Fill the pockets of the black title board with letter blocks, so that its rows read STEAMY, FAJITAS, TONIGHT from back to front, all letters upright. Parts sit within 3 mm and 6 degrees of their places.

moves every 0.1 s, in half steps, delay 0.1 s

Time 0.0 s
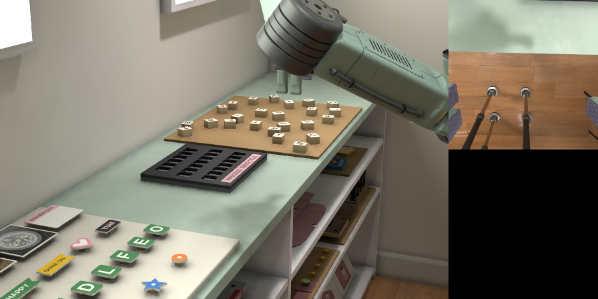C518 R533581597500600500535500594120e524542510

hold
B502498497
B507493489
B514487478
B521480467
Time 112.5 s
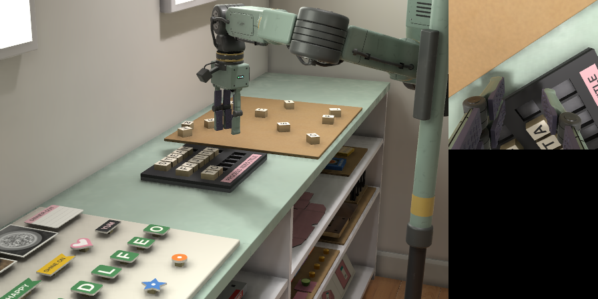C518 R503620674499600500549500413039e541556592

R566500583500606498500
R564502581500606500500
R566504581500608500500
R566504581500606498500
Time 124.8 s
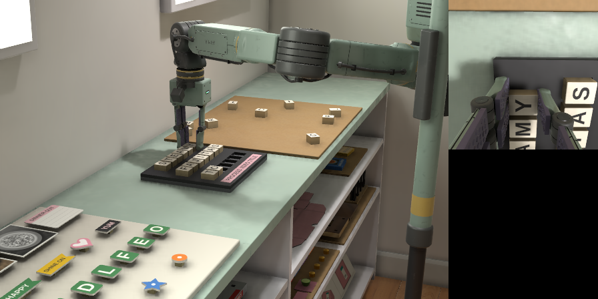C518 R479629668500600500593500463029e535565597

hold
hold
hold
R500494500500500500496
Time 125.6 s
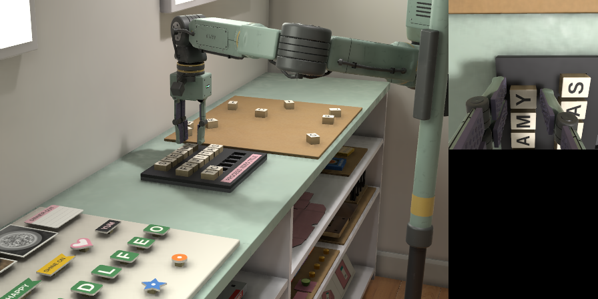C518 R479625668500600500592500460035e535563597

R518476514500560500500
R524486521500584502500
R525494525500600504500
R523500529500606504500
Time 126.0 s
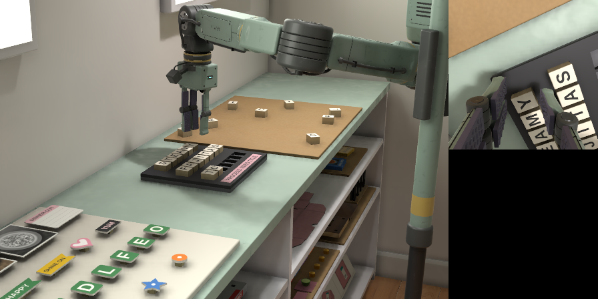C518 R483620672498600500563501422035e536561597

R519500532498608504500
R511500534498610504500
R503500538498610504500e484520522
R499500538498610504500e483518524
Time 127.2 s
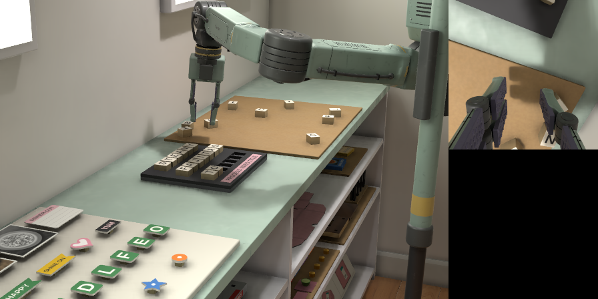C518 R485621695492600503401491512035e528568610

R497500540492612508500
R493502542492610508500
R485502546490610508500
R477508548488608508500
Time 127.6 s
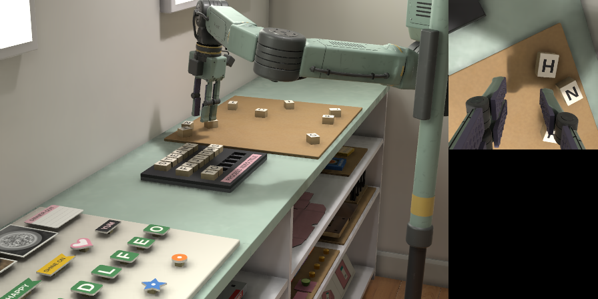C518 R484621703489599504439490579035e525569616

R471512549490606508500
R473516545490596508500
R477516538492578508500
R483512528494558506500
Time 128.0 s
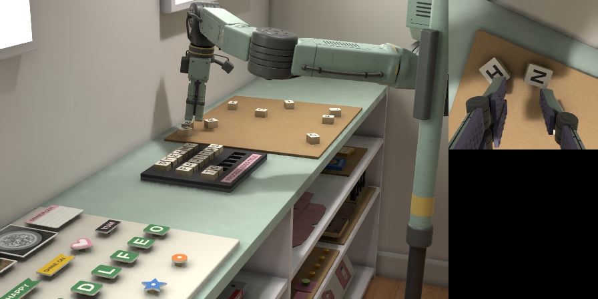C518 R479623713488599505507496600035e523570627

R488508518496538504500
R492504510498522502500
hold
hold
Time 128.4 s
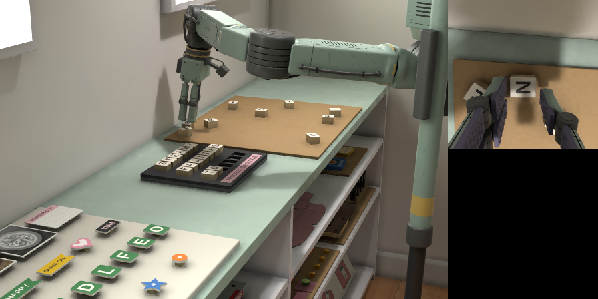C518 R477625716487599505531499595035e522571631

hold
R500516502500500502500
R500532502500502502500
R500532502
R500518500500500500465
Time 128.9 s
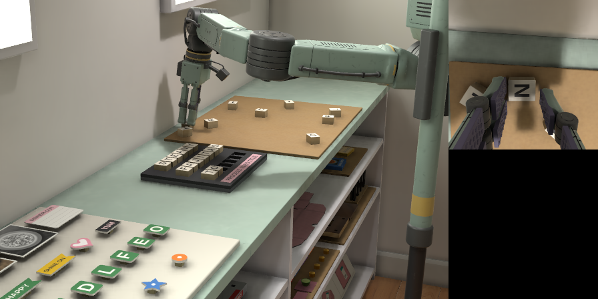C518 R477628717486599505532499595035e522572631

hold
R500502500
hold
hold
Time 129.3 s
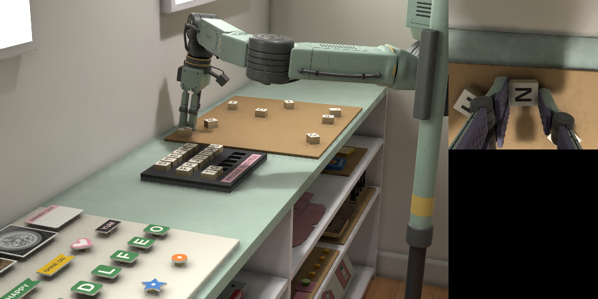C518 R477630717486599505532499595030e522574631

hold
R500498500
R500482500e500502500
R500464498e502488498
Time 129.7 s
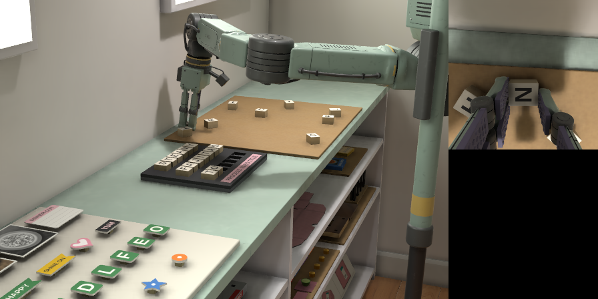C518 R476630717486599505532499595029e522574631

R504456486500494498500e504482488
R509458468500484498500e507478474
R517470436500468496500
R524480405500452496500
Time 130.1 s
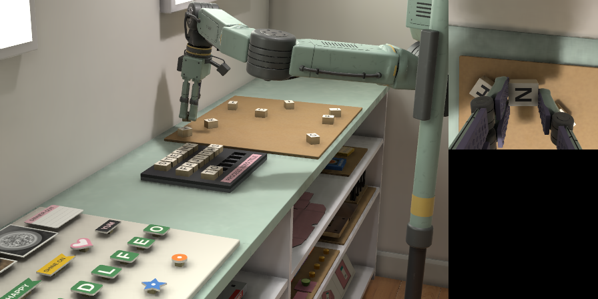C518 R477622714487599505527499596029e522571629

R529490381500438496500
R533496367500430494500
R535500359498426494500
R533500361498426496500
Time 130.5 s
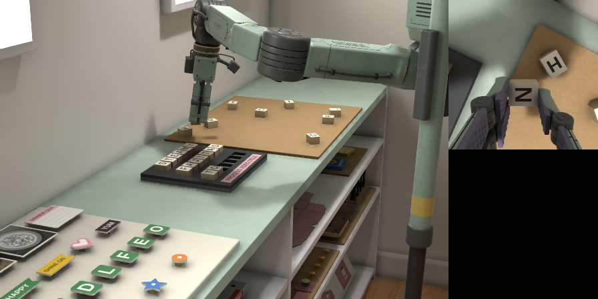C518 R483620691488599500486498599029e528568609

R533502359496424498500
R533506361496426498500
R531510363496428500500e570502412
R529514369498432500500
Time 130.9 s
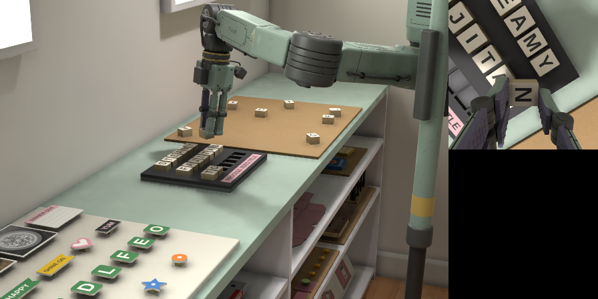C518 R490620662490599493438499579029e541566588

R525516387498440502500
R518516410496452502500
R511512442496468500500
R507508462498480500500
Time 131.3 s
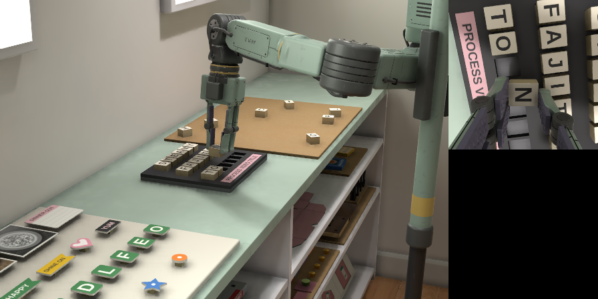C518 R496623639493599488411499546029e554567574

R502502482498490500500
R500500494
hold
hold
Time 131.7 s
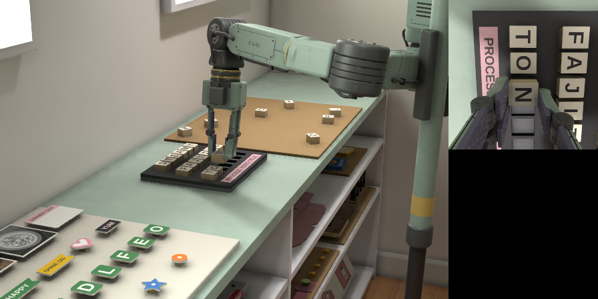C518 R497624634494599486407500538029e557567572

R500488500
R502478502
R506478510
R513484524
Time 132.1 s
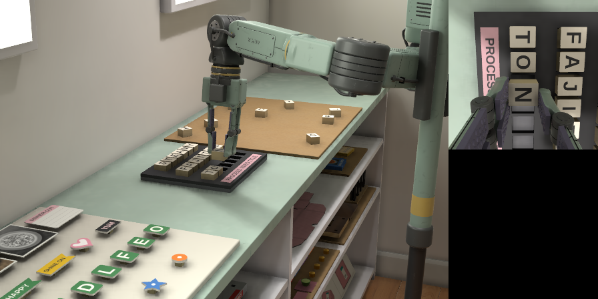C518 R497621634494599486407500538029e557566572

R525492547500500500500
R536496569
R548500589
R554500599
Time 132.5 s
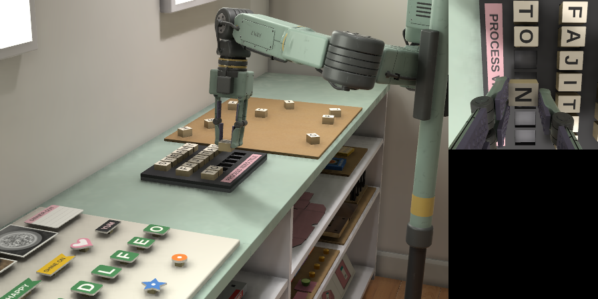C518 R501619643494599486407499538029e554563576

R556502603
R556504603
R556508601
R554510597
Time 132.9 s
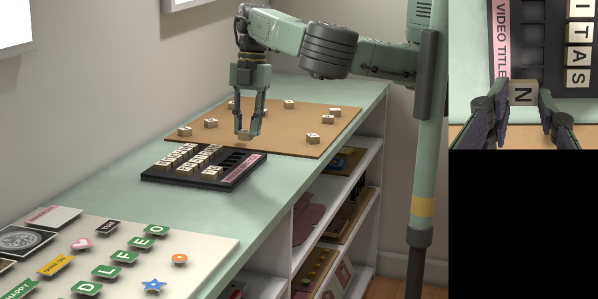C518 R513620664494599486407499538029e544561587

R544512583
R537512567
R525510547
R515510528
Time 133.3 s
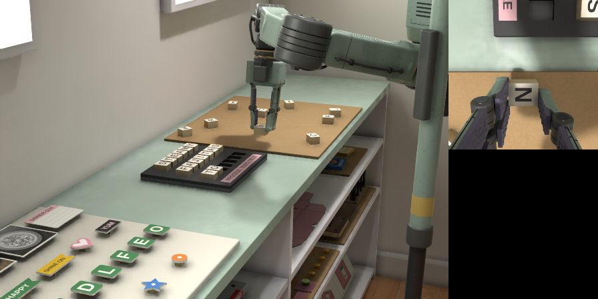C518 R522622682494599486407500538029e534559600

R506520512e490520510
R502532502e494524500
R500534500
R500526500
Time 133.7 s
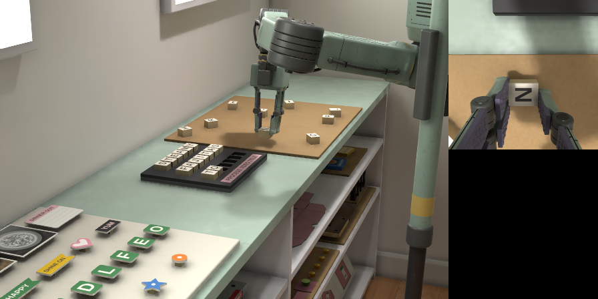C518 R524626686494599486407500538029e532562604

R500516500
R500510500
hold
hold
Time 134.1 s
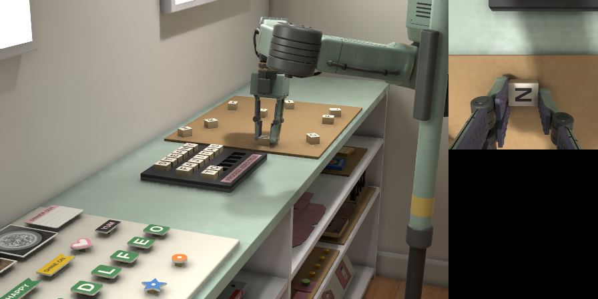C518 R524630686494599486407500538029e532564604

hold
R500500500500500500510
hold
hold
hold
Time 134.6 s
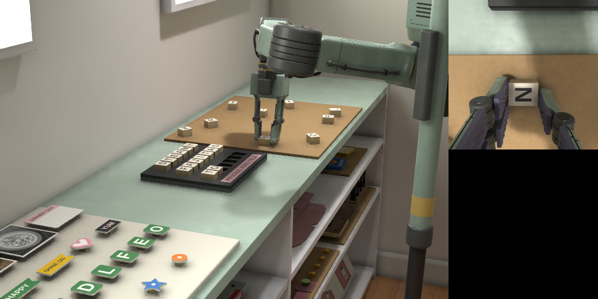C518 R524630686494599486407500538034e531564604

hold
hold
R500492500
R500478500
R498468500502500500500
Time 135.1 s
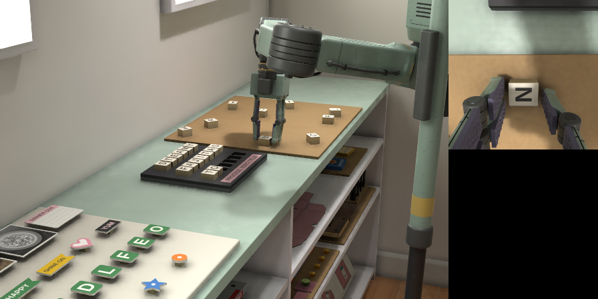C518 R524630686494599486407500538039e532564604

R500466498506500498500
R500470498512500494500
R500476498516500492500
R498494498516500492500
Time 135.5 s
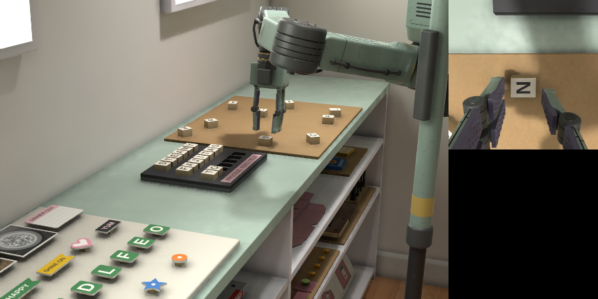C518 R524623685496599491407499538039e533562601

R500514500512500494500
R500522500506500496500
hold
hold
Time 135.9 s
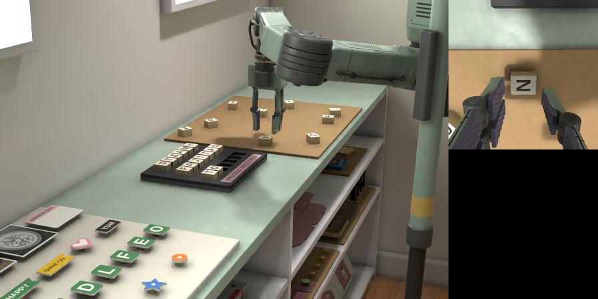C518 R524624685500600500407500538039e535567596

hold
hold
R500516500
R500530500
R500530500
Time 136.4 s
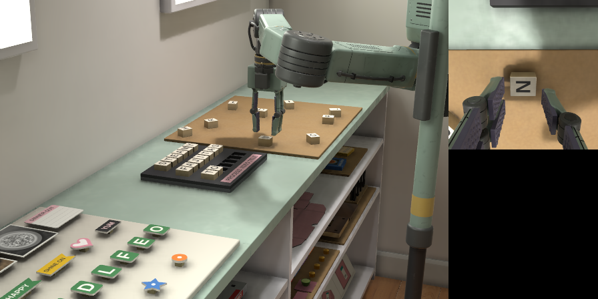C518 R524625685500600500407500538039e535568596

R500518500502500500461
hold
hold
hold
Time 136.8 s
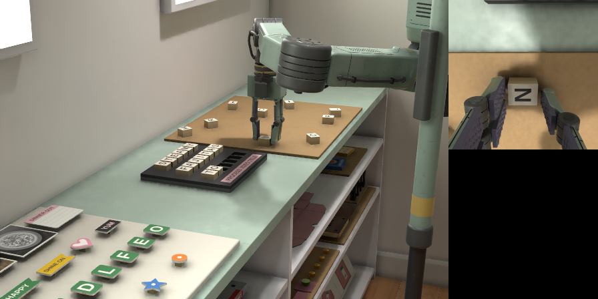C518 R524630685500600500407500538035e535570595

hold
hold
R500498500
R500482500
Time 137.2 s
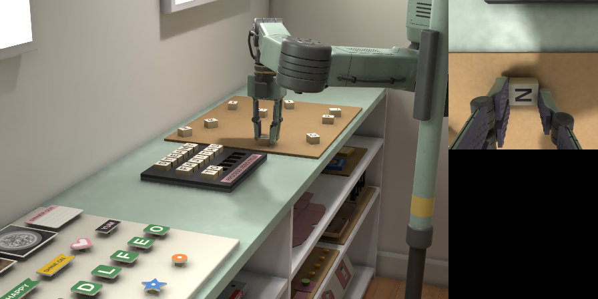C518 R524630685500600500407500538029e535570595

R500464498
R494456490
R486460478
R473470453
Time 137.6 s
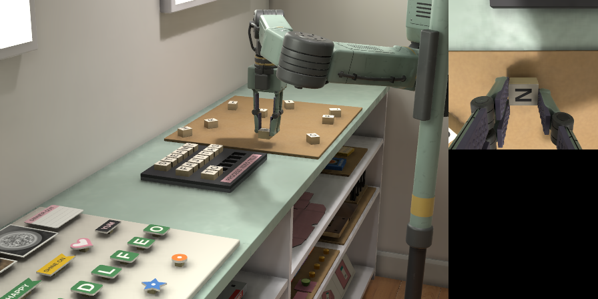C518 R524624684500600501407499538029e536567595

R464480431
R452490411
R446496399
R444502397498500500500
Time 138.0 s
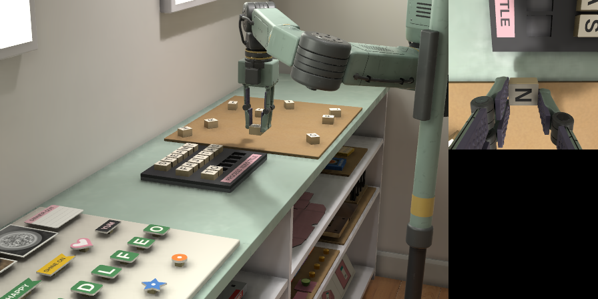C518 R516619671500600501407500538029e544567585

R442506395
R444510397
R446514401
R454516415
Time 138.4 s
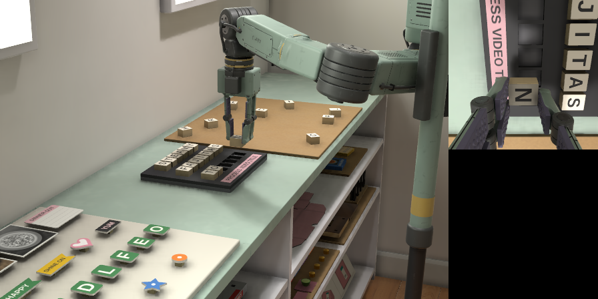C518 R505620650500600501407500538029e554570574

R465514435
R475510457
R485508474
R494504490
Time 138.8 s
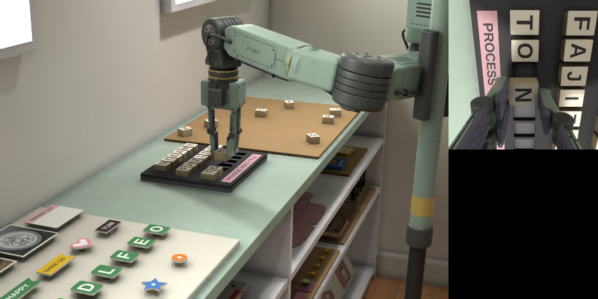C518 R497623635500600500407500538029e559572570

R498502496
hold
hold
R500514500500498500500
R500526500
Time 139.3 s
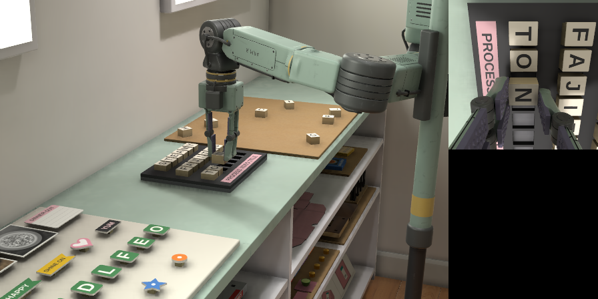C518 R496624634500600500407500538029e559573570

R500526500
R500516500
R500512500
R500512500
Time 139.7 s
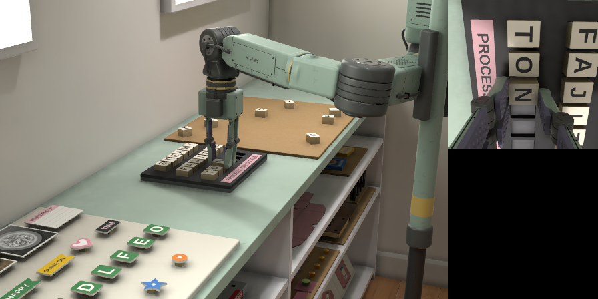C518 R496628634500600500407500537029e560575569

hold
hold
R500502500500500500510
hold
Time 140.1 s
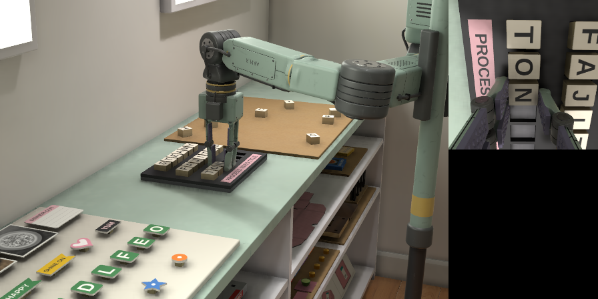C518 R496629633500600500407500537029e560576569

hold
hold
R500496500
R500484500
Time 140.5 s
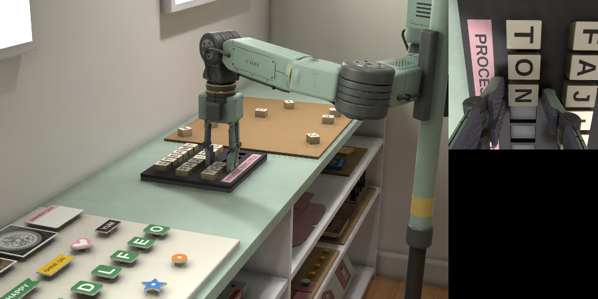C518 R496630633500600500407500537039e560576569

R502472502
R504466514500494500500
R509468528500488500500
R519472556500476500500
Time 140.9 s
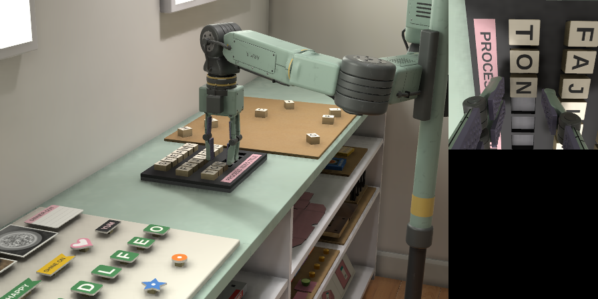C518 R497625634500600500407500536039e559573570

R528482583500464500500
R538490607500454500500
R541496619500450500500e441486557
R543500625500448498500e437486565
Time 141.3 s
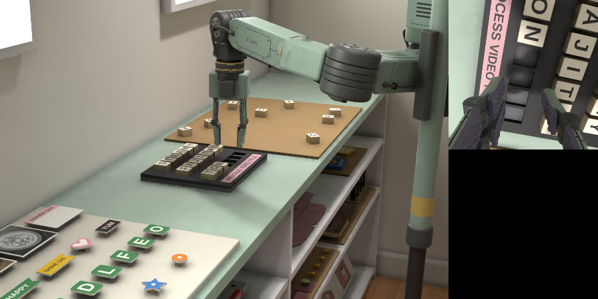C518 R502621650499600500401499512039e552568576

R543502625502446498500
R543500625502446500500
R543500625502446500500
R543500627502444500500
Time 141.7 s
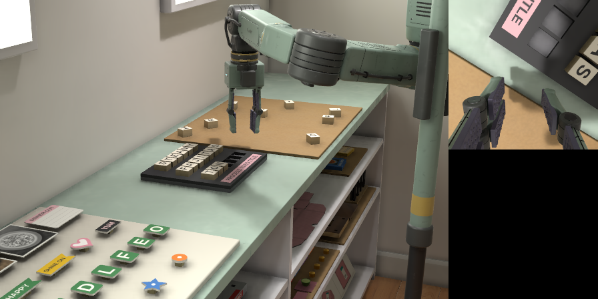C518 R511621676500600499403500475039e539564591

R543500625500444500500
R543500629500444500500
R543500625502446500500
R543500627502446500500
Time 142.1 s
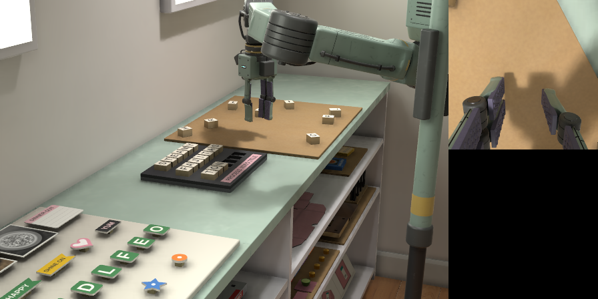C518 R520621703500600499420499439039e528559613

R543498627502446500500
R543500627502446500500
R543500627502446502500
R543502627502444502500
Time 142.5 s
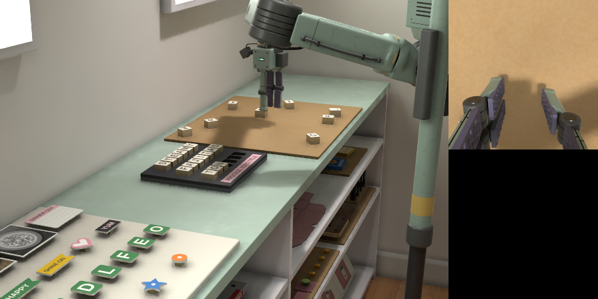C518 R529621729501600499449500414039e524555640

R543504627502444500500
R541508625502446500500
R539512619502450500500
R534516599502458502500
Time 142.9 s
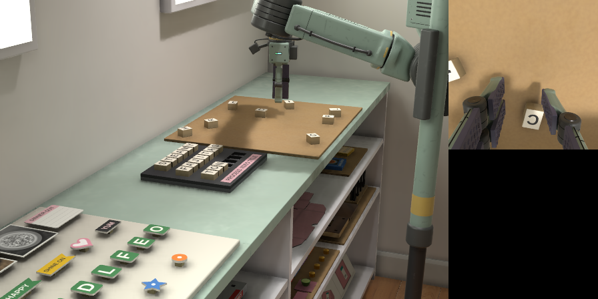C518 R538621755501600499486499401039e528554666

R524516577502466502500
R515510554502476502500
R509506534502484500500
R502504514
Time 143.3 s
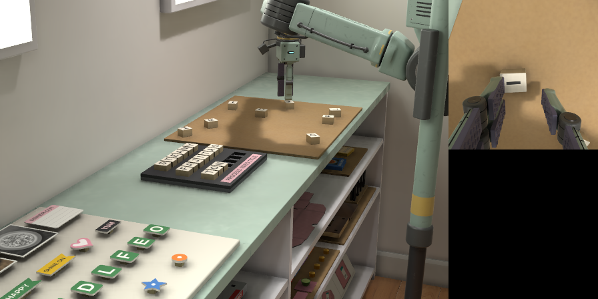C518 R544624773500600499511499401039e534556684

R500502504
hold
hold
hold
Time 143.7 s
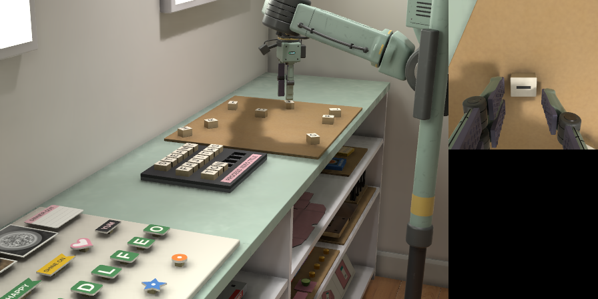C518 R544625775500600500514500401039e534557685

R500516500
R500530500
R500528500
R500516500500500500461
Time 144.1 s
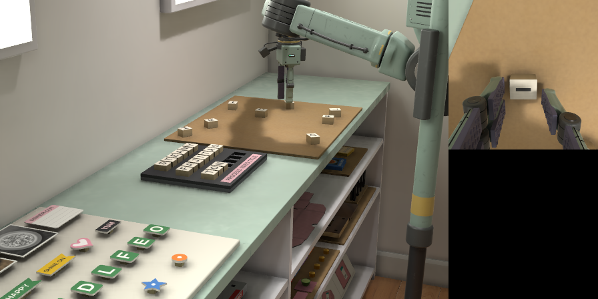C518 R544628774500600500514500401039e534558685

R500506500
hold
hold
hold
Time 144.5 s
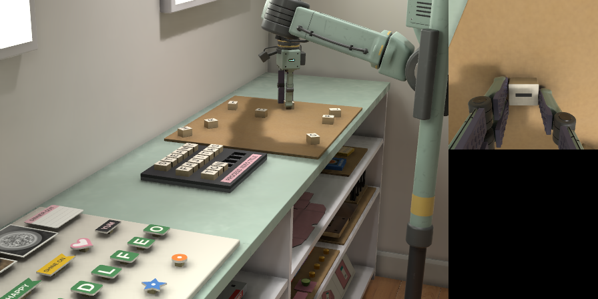C518 R544630775500600500514500401030e534559685

hold
hold
hold
R500498500
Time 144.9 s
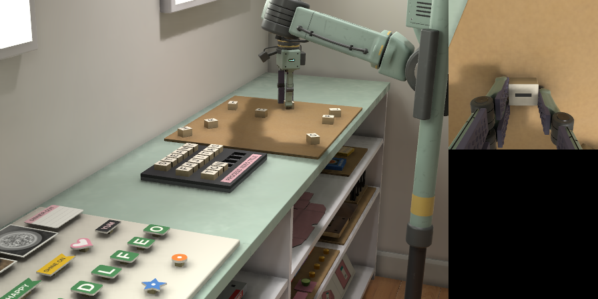C518 R544630775500600500514500401029e534559685

R500482500e500498498
R498464498500502500500
R494456486500506500500
R491460470500514500500
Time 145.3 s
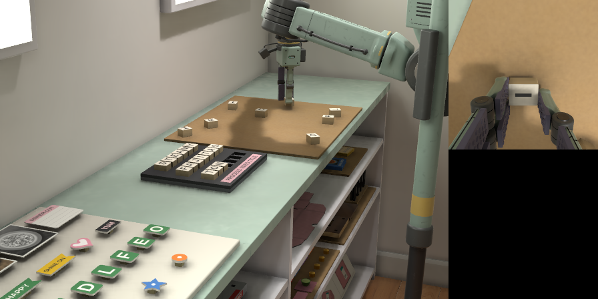C518 R544626774500600500514500401029e534558685

R481470440500526500500
R470478413498538500500
R458488387498550500500
R455498373498558498500
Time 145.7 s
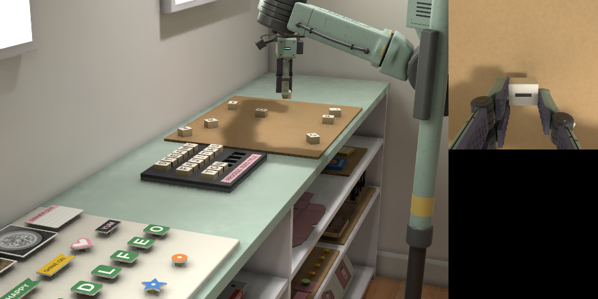C518 R540620763499600500497500400029e530554673

R455502369498558498500
R455502367498560498500
R455500365498562500500
R455500367498560500500
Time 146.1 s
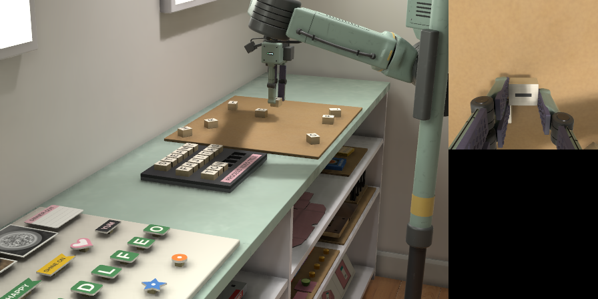C518 R531619736500600501456500410029e525554646

R455502367498560500500e511526370
R455502369498560498500
R453502365498560498500
R453500367498560500500
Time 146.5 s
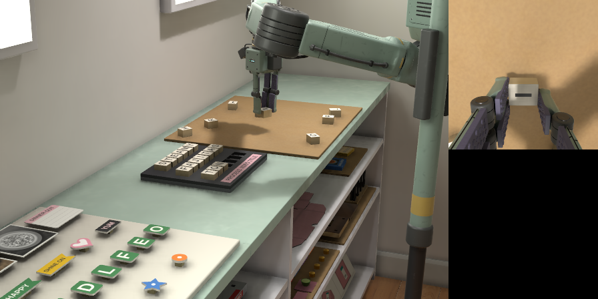C518 R522619709500600501422500437029e527558618

R455500367498560500500
R455502369498560500500
R453504365498560500500
R455506369498558500500
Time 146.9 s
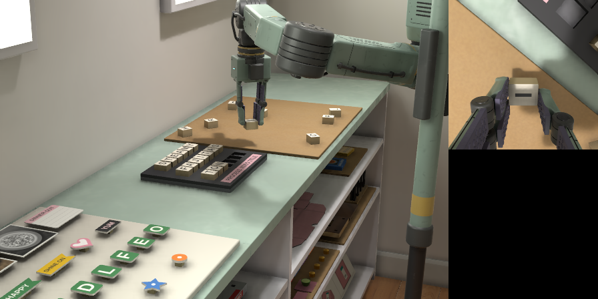C518 R513619681500600501403500476029e537564594

R455510371498558500500
R459514377500556500500
R464516393498548500500
R472516415498538500500
